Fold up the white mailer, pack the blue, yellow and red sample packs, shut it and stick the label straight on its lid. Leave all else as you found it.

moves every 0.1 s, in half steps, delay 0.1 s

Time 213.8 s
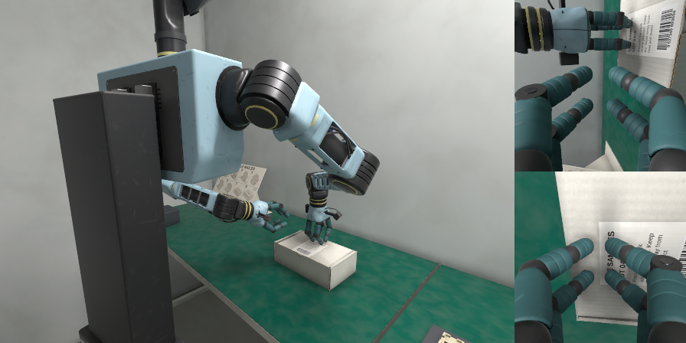C511 R554607473507600507425510435008t519486631i519510630m481510630r481486631e554529396 L515580467582536544473593476014t519515631i519485631m481485631r481515631e404542481

R468524459i500519506m500517505 L431446549e424452536
R464522457i500521506m500520505 L457466526t500502500
R464522460i500523507m500521506r500501500 Lt500504500i500496500m500496500r500504500
R464522460i500524506m500521506r500508499 Lt500503500i500498500m500498500r500502500
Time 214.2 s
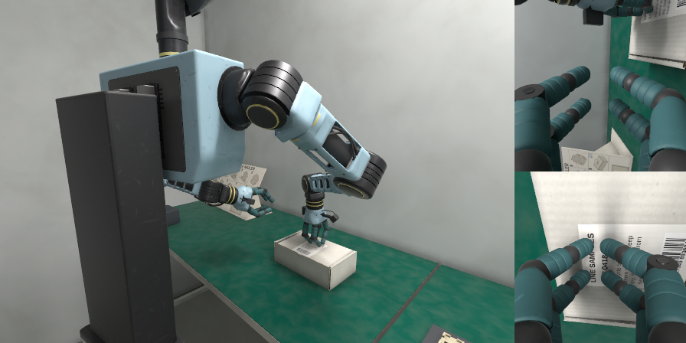C511 R550607470508599507425511435006t519486631i519508630m481509630r481479632e556530393 L506572475583535544473593476018t519517631i519483631m481482631r481517631e395536486

R465522462i500525506m500522506r500505499 Lt500506500i500495500m500495500r500505500
R465522462i500526506r500502500 Lt500502500i500497500m500498500r500502500
R463522463i500526505m500523505 Lt500506500i500494500m500494500r500506500
R463522463i500526505m500524505 Lt500504500i500495500r500505500
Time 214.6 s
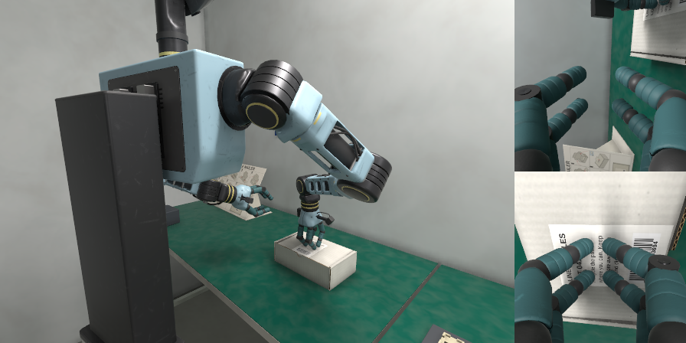C511 R545607465508599507425511435007t519486631i519510630m481510630r481486631e556531389 L505572475582535544473593477027t519522631i519479631m481479631r481521631e394536486

R471522469i500526505
Ri500525504m500523504
R489522486
hold
